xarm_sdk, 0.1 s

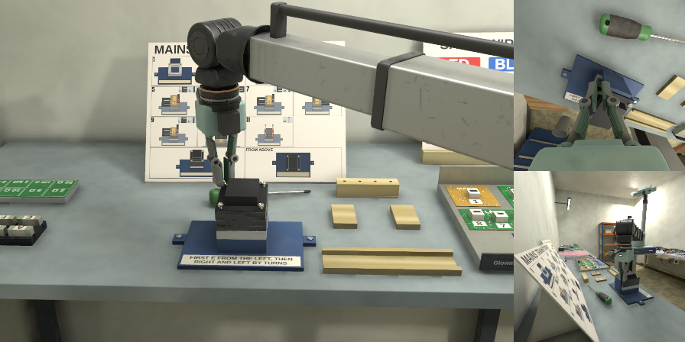R 679 -581 103, 0 0 -100, -89 -46 0, 8. Base. Camera 566 285 505, 6 -91 -41, -100 -6 -2
arm.set_servo_cartesian([679.4, -580.9, 103.0, 179.9, 0.1, -62.5])
arm.set_gripper_position(67)
base.move(0.0, 0.0, 0.0)

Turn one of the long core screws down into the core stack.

arm.set_servo_cartesian([674.7, -582.5, 103.0, 179.9, 0.1, -94.5])
arm.set_gripper_position(0)
base.move(0.1, 0.0, 0.0)
